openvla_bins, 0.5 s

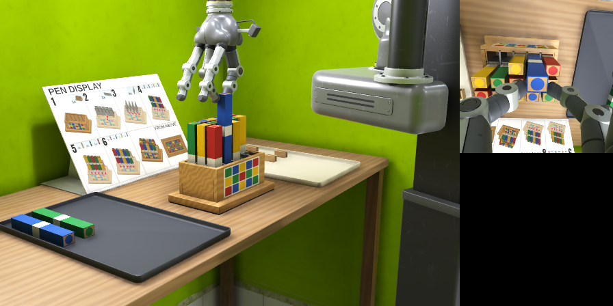R -20 -141 1270, 2 98 18, -58 15 -80, 24, tips 0 -24 176, 30 106 171, 0 23 178, -30 106 171. Base. Camera 433, 0 -97 -24

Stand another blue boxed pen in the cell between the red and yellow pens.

127 164 138 128 128 128 15 128 128 128 128 128 128 128 128 128 128 128 128 128 128 128
